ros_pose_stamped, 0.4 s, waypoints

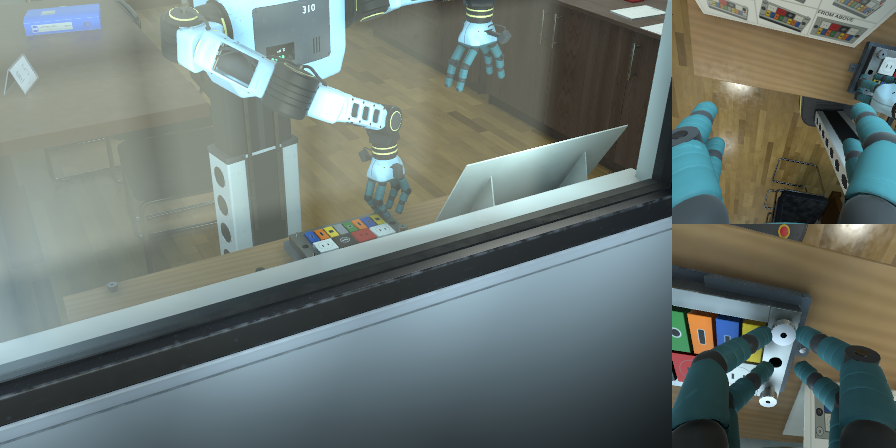R 298 123 64, 9 0 -100, -2 100 0, 19, tips 19 -17 132, 19 18 131, -19 18 131, -19 -18 131. L 322 361 337, 0 0 -100, 0 -100 0, 112, tips 19 66 131, 19 -66 131, -19 -66 131, -19 66 131. Base. Camera 1538 -896 966, -71 49 -51, 59 81 -3
right_pose: {position: {x: 0.2976, y: 0.1232, z: 0.0641}, orientation: {x: -0.011, y: 0.999, z: 0.000, w: 0.043}}
right_gripper: {position: 0.0187}
right_thumb: {thumb_x: 0.0185, thumb_y: -0.0172, thumb_z: 0.1317}
right_index: {index_x: 0.0186, index_y: 0.0177, index_z: 0.1315}
right_middle: {middle_x: -0.0186, middle_y: 0.0176, middle_z: 0.1311}
right_ring: {ring_x: -0.0186, ring_y: -0.0179, ring_z: 0.1313}
left_pose: {position: {x: 0.3219, y: 0.3610, z: 0.3372}, orientation: {x: 1.000, y: -0.001, z: 0.000, w: 0.001}}
left_gripper: {position: 0.1117}
left_thumb: {thumb_x: 0.0186, thumb_y: 0.0661, thumb_z: 0.1310}
left_index: {index_x: 0.0186, index_y: -0.0661, index_z: 0.1311}
left_middle: {middle_x: -0.0186, middle_y: -0.0661, middle_z: 0.1310}
left_ring: {ring_x: -0.0186, ring_y: 0.0661, ring_z: 0.1310}
base: {forward: 0.0000, left: 0.0000, turn_left: 0.000}

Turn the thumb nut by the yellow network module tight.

right_pose: {position: {x: 0.2964, y: 0.1189, z: 0.0636}, orientation: {x: 0.114, y: 0.993, z: -0.005, w: 0.043}}
right_gripper: {position: 0.0008}
right_thumb: {thumb_x: 0.0185, thumb_y: -0.0040, thumb_z: 0.1263}
right_index: {index_x: 0.0186, index_y: -0.0005, index_z: 0.1239}
right_middle: {middle_x: -0.0186, middle_y: 0.0002, middle_z: 0.1240}
right_ring: {ring_x: -0.0186, ring_y: -0.0004, ring_z: 0.1241}
left_pose: {position: {x: 0.3220, y: 0.3610, z: 0.3371}, orientation: {x: 1.000, y: 0.000, z: 0.000, w: 0.001}}
